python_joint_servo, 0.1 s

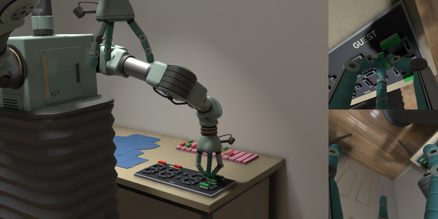R joints 119 23 -78 103 -106 133 129, 382 -66 507, 0 0 -100, 0 100 0, 142, tips 0 -82 147, 71 41 147, -71 41 147. L joints 82 -11 120 109 -49 -75 90, 368 413 45, 0 0 -100, 99 -11 0, 5, tips 0 14 145, 4 -8 142, -6 -8 143. Torso joints 456. Base. Camera 1074 -831 590, -57 79 -21, 81 58 -3
right.servo_j([2.080, 0.393, -1.354, 1.798, -1.855, 2.319, 2.252])
right.gripper.move(0.142)
right.move_thumb(0.000, -0.082, 0.147)
right.move_index(0.071, 0.041, 0.147)
right.move_middle(-0.071, 0.041, 0.147)
left.servo_j([1.433, -0.200, 2.097, 1.910, -0.857, -1.308, 1.572])
left.gripper.move(0.005)
left.move_thumb(0.000, 0.014, 0.145)
left.move_index(0.004, -0.008, 0.142)
left.move_middle(-0.006, -0.008, 0.143)
torso.move(0.456)
base.move(0.000, 0.000, 0.000)

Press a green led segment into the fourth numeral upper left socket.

left.servo_j([1.419, -0.196, 2.104, 1.895, -0.848, -1.300, 1.571])
left.gripper.move(0.042)
left.move_thumb(0.000, -0.023, 0.117)
left.move_index(-0.028, 0.016, 0.104)
left.move_middle(0.028, 0.017, 0.103)
